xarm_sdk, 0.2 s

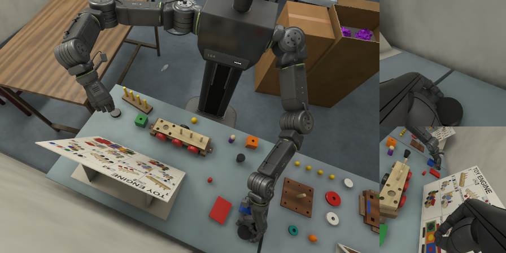R 507 -339 208, 0 0 -100, 57 82 0, 0, tips 11 35 104, 16 43 106, 6 37 57, -8 35 51, -18 33 46. L 734 255 12, 48 -33 -81, -57 -82 0, 39, tips 13 -4 105, 12 -74 105, 5 -37 63, -9 -33 55, -18 -33 50. Base. Camera 788 8 801, -45 -9 -89, -30 95 6
right.set_servo_cartesian([506.6, -338.9, 207.9, 179.9, -0.2, 145.0])
right.set_gripper_position(0)
right.move_thumb(10.7, 35.3, 103.6)
right.move_index(15.9, 43.2, 105.6)
right.move_middle(5.5, 36.9, 57.4)
right.move_ring(-8.2, 34.5, 50.8)
right.move_little(-18.1, 33.4, 45.9)
left.set_servo_cartesian([733.7, 255.3, 11.7, 180.0, -35.8, -34.7])
left.set_gripper_position(409)
left.move_thumb(13.1, -3.8, 104.6)
left.move_index(12.4, -73.9, 105.4)
left.move_middle(5.4, -36.6, 62.8)
left.move_ring(-8.6, -33.5, 55.4)
left.move_little(-17.8, -32.7, 50.0)
base.move(0.0, 0.0, 0.0)

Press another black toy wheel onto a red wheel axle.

right.set_servo_cartesian([506.7, -338.6, 207.9, 179.8, -0.2, 145.0])
right.set_gripper_position(4)
right.move_thumb(11.7, 39.1, 102.5)
right.move_index(15.3, 39.1, 104.3)
right.move_middle(5.5, 36.9, 57.3)
right.move_ring(-8.3, 34.6, 50.8)
right.move_little(-17.9, 33.4, 45.8)
left.set_servo_cartesian([733.7, 255.4, 11.2, 180.0, -35.7, -34.7])
left.set_gripper_position(352)
left.move_thumb(12.0, -7.4, 104.6)
left.move_index(12.4, -70.3, 105.4)
left.move_ring(-7.9, -33.4, 55.3)
left.move_little(-17.3, -32.8, 49.6)
